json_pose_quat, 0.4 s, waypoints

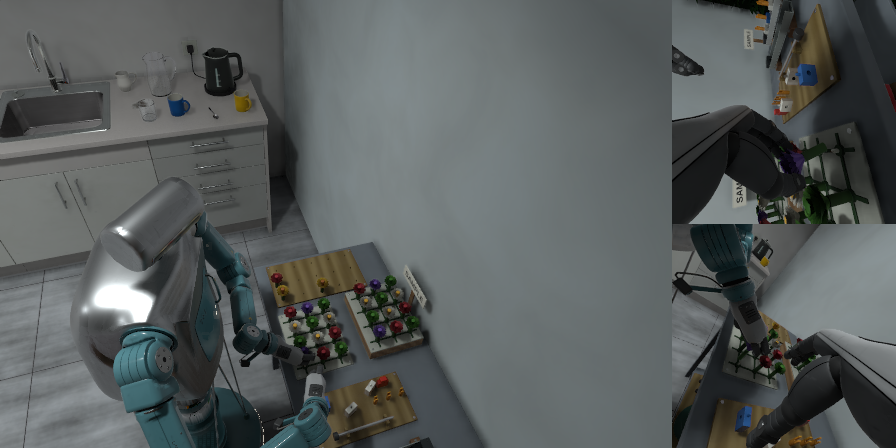R 412 -186 193, 5 25 -97, 19 95 26, 96, tips 15 -12 123, 21 106 124, 4 106 125. L 389 -1 90, 42 51 -75, -81 58 -6, 33, tips 15 -22 125, 21 -70 125, 4 -71 126. Base. Camera 343 -749 1424, 11 70 -70, 99 -9 6
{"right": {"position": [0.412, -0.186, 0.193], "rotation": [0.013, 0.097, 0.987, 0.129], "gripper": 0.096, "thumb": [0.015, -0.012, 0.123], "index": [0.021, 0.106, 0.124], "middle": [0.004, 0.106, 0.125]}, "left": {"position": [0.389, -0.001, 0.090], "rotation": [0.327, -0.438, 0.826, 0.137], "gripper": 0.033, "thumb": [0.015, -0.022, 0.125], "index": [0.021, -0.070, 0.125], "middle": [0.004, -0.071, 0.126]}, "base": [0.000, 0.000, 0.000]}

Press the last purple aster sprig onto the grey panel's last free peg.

{"right": {"position": [0.413, -0.186, 0.193]}, "left": {"position": [0.394, -0.004, 0.087], "rotation": [0.423, -0.363, 0.801, 0.216], "gripper": 0.019, "thumb": [0.016, -0.027, 0.124], "index": [0.021, -0.068, 0.125], "middle": [0.004, -0.069, 0.125]}}
